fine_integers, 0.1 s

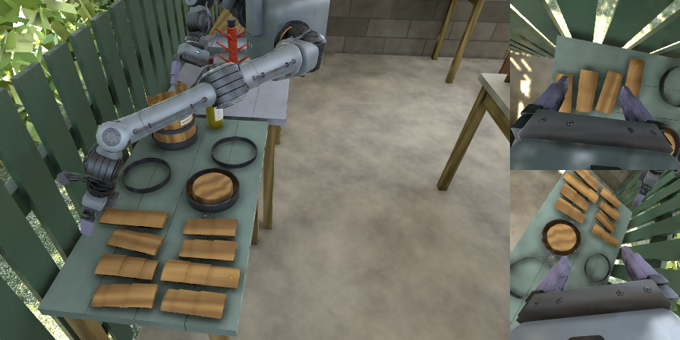R 375 65 405, 41 48 -78, 86 8 51, 94. L 745 369 234, 35 -21 -91, -51 -86 0, 94. Base. Camera 596 1142 970, -30 -69 -66, -92 40 -1
37531,6489,40521,18431,22873,10410,9400,74528,36867,23362,28657,-7842,6058,9400,0,0,0

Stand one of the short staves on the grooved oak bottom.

37524,6491,38518,18436,22872,10414,9400,74523,36850,21307,28651,-7853,6064,9400,1,3,0
